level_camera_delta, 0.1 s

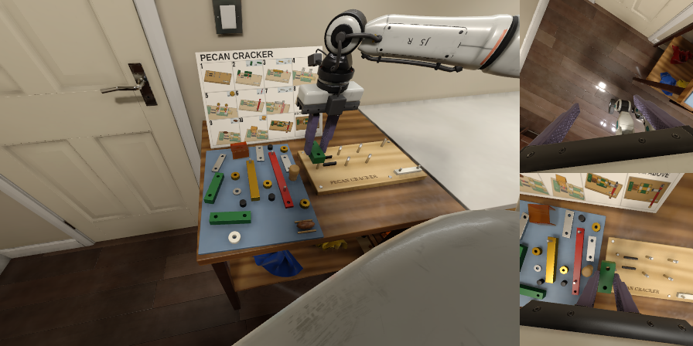R 151 333 416, 0 100 -1, 99 1 17, 32. L -441 248 -12, 0 100 1, 66 0 76, 128. Base. Head -29 46. Camera 438, 0 72 70, 100 0 0

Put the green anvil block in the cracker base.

R515505524501499500486 L500500500 B500500500
